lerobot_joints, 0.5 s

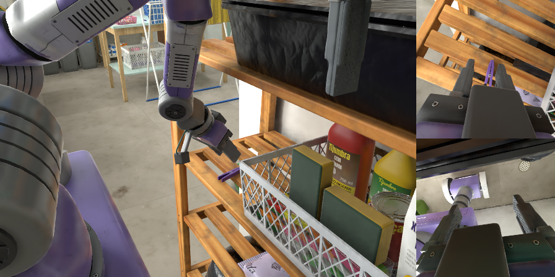R joints 15 -9 10 111 -19 76 -1, 315 -292 1222, 0 0 -100, 0 -100 0, 94. L joints -41 68 -56 133 -16 -38 49, 462 221 903, 60 17 -78, 26 -97 -1, 40. Torso joints 299. Camera 81 -453 1313, 40 81 -43, 89 -46 -4
{"right_j1.pos": 14.8, "right_j2.pos": -8.5, "right_j3.pos": 9.7, "right_j4.pos": 111.3, "right_j5.pos": -19.1, "right_j6.pos": 76.1, "right_j7.pos": -0.7, "right_grip.pos": 100, "left_j1.pos": -41.3, "left_j2.pos": 67.6, "left_j3.pos": -55.7, "left_j4.pos": 132.7, "left_j5.pos": -15.9, "left_j6.pos": -38.1, "left_j7.pos": 49.1, "left_grip.pos": 43, "t1.pos": 298.6}

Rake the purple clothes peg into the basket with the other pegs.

{"right_j1.pos": 14.8, "right_j2.pos": -8.5, "right_j3.pos": 9.7, "right_j4.pos": 111.2, "right_j5.pos": -19.1, "right_j6.pos": 76.1, "right_j7.pos": -0.8, "right_grip.pos": 100, "left_j1.pos": -40.7, "left_j2.pos": 70.8, "left_j3.pos": -54.6, "left_j4.pos": 131.9, "left_j5.pos": -13.0, "left_j6.pos": -40.9, "left_j7.pos": 48.8, "left_grip.pos": 43, "t1.pos": 298.6}
